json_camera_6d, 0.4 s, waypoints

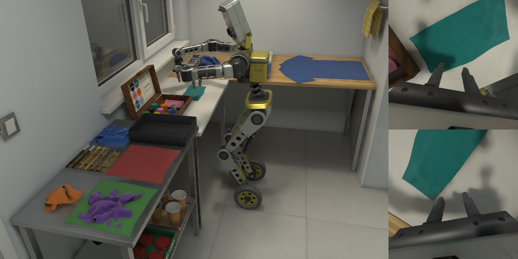R -92 -384 2559, 18 90 41, -80 37 -47, 43. L 20 -315 2420, 2 80 59, 80 -37 47, 43. Base. Camera 959, -5 -88 -48
{"right": {"position": [-0.092, -0.384, 2.559], "rotation": [0.568, 0.244, -0.786, -0.804, 0.370, -0.466], "gripper": 0.043}, "left": {"position": [0.020, -0.315, 2.420], "rotation": [-0.599, -0.465, 0.652, 0.801, -0.370, 0.471], "gripper": 0.043}, "base": [0.000, 0.000, 0.000]}

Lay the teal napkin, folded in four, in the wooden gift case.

{"right": {"position": [-0.081, -0.350, 2.518], "rotation": [0.870, 0.024, -0.493, -0.449, 0.455, -0.769], "gripper": 0.046}, "left": {"position": [0.039, -0.326, 2.461], "rotation": [-0.891, -0.309, 0.333, 0.447, -0.461, 0.767], "gripper": 0.046}, "base": [0.000, 0.000, 0.000]}
